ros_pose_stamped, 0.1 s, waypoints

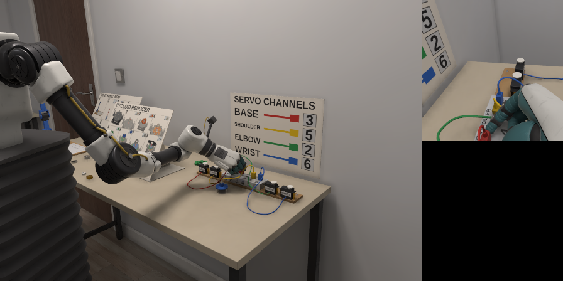R 475 -588 65, 64 -24 -73, -36 -93 0, 3, tips 16 34 124, 16 60 125, 7 45 63, -10 43 56, -22 41 51. Base. Camera -613 -915 492, 89 36 -27, 37 -93 -4
pose: {position: {x: 0.4746, y: -0.5882, z: 0.0651}, orientation: {x: 0.915, y: -0.169, z: 0.360, w: 0.067}}
gripper: {position: 0.0035}
thumb: {thumb_x: 0.0158, thumb_y: 0.0339, thumb_z: 0.1240}
index: {index_x: 0.0161, index_y: 0.0597, index_z: 0.1253}
middle: {middle_x: 0.0069, middle_y: 0.0451, middle_z: 0.0629}
ring: {ring_x: -0.0102, ring_y: 0.0430, ring_z: 0.0560}
little: {little_x: -0.0219, little_y: 0.0415, little_z: 0.0509}
base: {forward: 0.0000, left: 0.0000, turn_left: 0.000}

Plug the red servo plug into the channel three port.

pose: {position: {x: 0.4760, y: -0.5868, z: 0.0604}, orientation: {x: 0.917, y: -0.165, z: 0.356, w: 0.078}}
gripper: {position: 0.0007}
thumb: {thumb_x: 0.0178, thumb_y: 0.0611, thumb_z: 0.1130}
index: {index_x: 0.0205, index_y: 0.0326, index_z: 0.1134}
middle: {middle_x: 0.0068, middle_y: 0.0449, middle_z: 0.0631}
ring: {ring_x: -0.0104, ring_y: 0.0429, ring_z: 0.0561}
little: {little_x: -0.0216, little_y: 0.0415, little_z: 0.0509}
base: {forward: -0.0001, left: -0.0002, turn_left: 0.000}
